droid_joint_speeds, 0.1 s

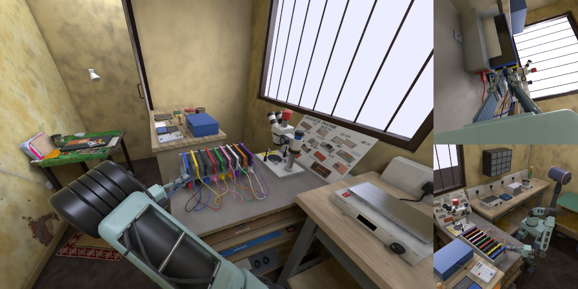R joints -52 51 -14 102 -76 85 61, 556 85 914, 54 -84 0, 0 0 100, 11. Torso joints 228. Base. Camera 6 107 1391, 83 -27 -48, -31 -95 0

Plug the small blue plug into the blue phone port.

[0.02, 0.03, -0.01, -0.07, -0.01, -0.01, -0.04, 0.96, 0.000, 0.000, 0.000, 0.00]
